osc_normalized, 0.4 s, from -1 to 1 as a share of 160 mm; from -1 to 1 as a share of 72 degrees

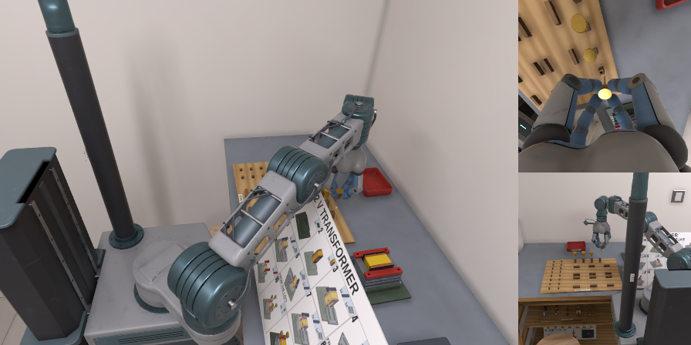R 548 212 129, 0 0 -100, 47 -88 0, 20, tips 0 -19 157, 20 0 157, 0 20 157, -20 0 157. Base. Camera 186 -508 764, 13 79 -60, 99 -15 2

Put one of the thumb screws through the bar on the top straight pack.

[0.275, -0.327, 0.133, 0.012, 0.010, -0.220, 0.93, 0.000, 0.000, 0.000, 0.000, 0.000, 0.000, 0.000, 0.000, 0.000, 0.000, 0.000, 0.000, 0.000, 0.000, 0.000]
